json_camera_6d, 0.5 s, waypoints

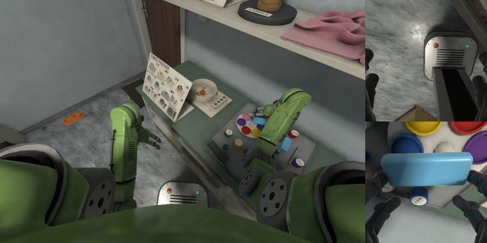R 493 -27 748, 10 26 96, -95 -25 17, 95, tips 18 -54 146, 18 57 146, -18 44 147, -18 -44 147. L -195 116 632, 0 53 85, 100 5 -3, 126, tips 18 74 147, 18 -74 147, -18 -74 147, -18 74 147. Base. Camera 727, 0 -53 -85
{"right": {"position": [0.493, -0.027, 0.748], "rotation": [-0.287, 0.933, -0.219, -0.952, -0.253, 0.171], "gripper": 0.095, "thumb": [0.018, -0.054, 0.146], "index": [0.018, 0.057, 0.146], "middle": [-0.018, 0.044, 0.147], "ring": [-0.018, -0.044, 0.147]}, "left": {"position": [-0.195, 0.116, 0.632], "rotation": [0.058, -0.847, 0.529, 0.998, 0.050, -0.030], "gripper": 0.126, "thumb": [0.018, 0.074, 0.147], "index": [0.018, -0.074, 0.147], "middle": [-0.018, -0.074, 0.147], "ring": [-0.018, 0.074, 0.147]}, "base": [0.000, 0.000, 0.000]}

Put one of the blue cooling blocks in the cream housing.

{"right": {"position": [0.387, -0.089, 0.776], "rotation": [0.358, 0.910, -0.208, -0.927, 0.319, -0.196], "gripper": 0.080, "thumb": [0.018, -0.045, 0.147], "index": [0.018, 0.043, 0.147], "middle": [-0.018, 0.042, 0.147], "ring": [-0.018, -0.042, 0.147]}, "left": {"position": [-0.195, 0.116, 0.632], "rotation": [0.058, -0.846, 0.530, 0.998, 0.049, -0.031], "gripper": 0.126, "thumb": [0.018, 0.074, 0.147], "index": [0.018, -0.074, 0.147], "middle": [-0.018, -0.074, 0.147], "ring": [-0.018, 0.074, 0.147]}, "base": [0.000, 0.000, 0.000]}
